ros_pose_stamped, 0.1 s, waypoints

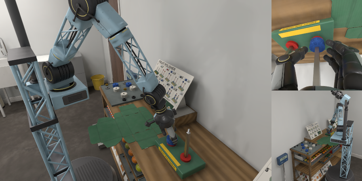R 444 -559 104, 31 -14 -94, 42 91 0, 63, tips 0 -42 176, 30 36 177, 0 44 179, -30 36 178. Base. Camera -86 -1053 740, 48 75 -45, 83 -56 -5
pose: {position: {x: 0.4443, y: -0.5595, z: 0.1036}, orientation: {x: 0.210, y: 0.963, z: -0.035, w: 0.168}}
gripper: {position: 0.0628}
thumb: {thumb_x: 0.0000, thumb_y: -0.0416, thumb_z: 0.1761}
index: {index_x: 0.0303, index_y: 0.0362, index_z: 0.1775}
middle: {middle_x: 0.0000, middle_y: 0.0445, middle_z: 0.1786}
ring: {ring_x: -0.0303, ring_y: 0.0364, ring_z: 0.1780}
base: {forward: 0.0000, left: 0.0000, turn_left: 0.000}

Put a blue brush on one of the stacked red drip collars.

pose: {position: {x: 0.4458, y: -0.5602, z: 0.1201}, orientation: {x: 0.216, y: 0.970, z: -0.022, w: 0.106}}
gripper: {position: 0.0723}
thumb: {thumb_x: 0.0000, thumb_y: -0.0464, thumb_z: 0.1761}
index: {index_x: 0.0303, index_y: 0.0448, index_z: 0.1782}
middle: {middle_x: 0.0000, middle_y: 0.0475, middle_z: 0.1786}
ring: {ring_x: -0.0303, ring_y: 0.0443, ring_z: 0.1787}
